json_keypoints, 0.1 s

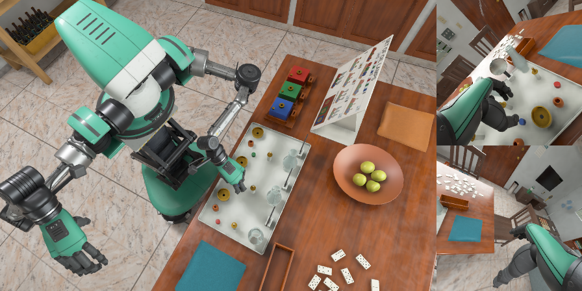R 398 -418 435, 0 -1 -100, 94 -34 0, 96, tips 15 -12 123, 21 106 124, 4 106 125, -13 107 122, -28 104 102. L 509 -18 119, 4 0 -100, -100 8 -4, 40, tips 15 -20 124, 24 -74 125, 6 -74 125, -10 -40 66, -21 -39 60. Base. Camera 755 -260 1092, -36 31 -88, 78 62 -10
{"right": {"points": [397.8, -417.2, 554.8, 343.0, -398.1, 434.8, 452.0, -437.6, 434.8], "thumb": [15.0, -12.1, 123.1], "index": [21.1, 105.7, 124.2], "middle": [4.0, 106.3, 125.3], "ring": [-12.5, 106.7, 121.6], "little": [-28.1, 104.4, 102.2]}, "left": {"points": [503.3, -18.4, 238.6, 478.8, -15.6, 117.4, 538.2, -20.6, 120.0], "thumb": [15.0, -19.7, 124.4], "index": [23.5, -74.3, 125.2], "middle": [6.0, -74.5, 125.4], "ring": [-10.0, -40.0, 66.4], "little": [-20.9, -39.3, 59.9]}, "base": [0.0, 0.0, 0.000]}

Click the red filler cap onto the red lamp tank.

{"right": {"points": [397.5, -417.3, 554.9, 342.7, -398.0, 435.0, 451.8, -437.5, 434.9], "thumb": [14.9, -12.0, 123.1], "index": [21.1, 105.6, 124.3], "ring": [-12.6, 106.7, 121.6]}, "left": {"points": [510.5, -74.1, 241.1, 487.9, -70.2, 119.6, 546.8, -77.4, 122.9], "thumb": [15.2, -19.5, 124.4], "index": [23.6, -74.5, 125.2], "middle": [6.0, -73.9, 125.4], "ring": [-9.6, -40.0, 66.3], "little": [-20.6, -39.3, 59.9]}}
